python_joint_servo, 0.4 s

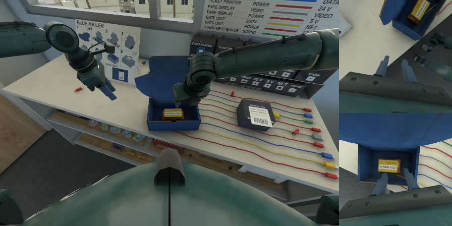R joints 103 28 -111 110 74 -63 71, 473 -57 881, 35 12 -93, 29 -96 -1, 44. L joints 111 53 -115 102 107 -65 -28, 485 214 923, 10 -26 -96, -95 -32 -2, 36. Torso joints 333. Base. Head 0 50. Camera 106 0 1257, 64 0 -77, 0 -100 0
right.servo_j([1.790, 0.494, -1.932, 1.926, 1.297, -1.100, 1.234])
right.gripper.move(0.044)
left.servo_j([1.930, 0.921, -2.000, 1.777, 1.874, -1.136, -0.488])
left.gripper.move(0.036)
torso.move(0.333)
base.move(0.000, 0.000, 0.000)
head.move(0.000, 0.872)

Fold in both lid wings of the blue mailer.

right.servo_j([1.797, 0.847, -1.887, 1.917, 1.602, -0.968, 0.222])
right.gripper.move(0.036)
left.servo_j([1.843, 0.781, -1.866, 1.491, 2.056, -1.210, -0.812])
